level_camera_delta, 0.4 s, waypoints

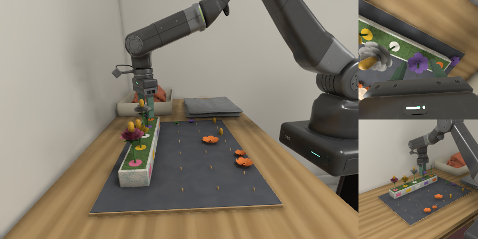R -124 196 664, 0 100 0, -53 0 85, 64. Camera 309, -1 33 95, 100 3 0

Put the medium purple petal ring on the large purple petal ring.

R500493499
